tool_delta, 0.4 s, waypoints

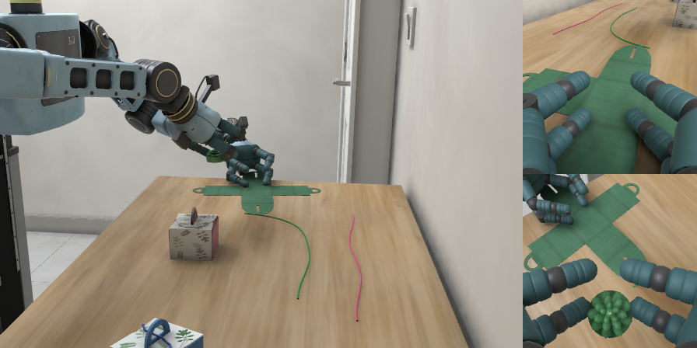R -65 267 1091, 49 67 56, 75 0 -66, 14, tips 19 -16 107, 19 15 107, -19 23 109, -19 -23 109. L -10 360 1255, 30 20 -93, -95 0 -31, 32, tips 19 24 131, 19 -24 131, -19 -25 131, -19 22 131. Base. Camera 1237, 0 27 96, 100 -1 0

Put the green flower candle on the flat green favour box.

R500500500t500499500i500500500m500494496r500505496 L494568483489500502499i500500500m500504499r500504500 B500500500
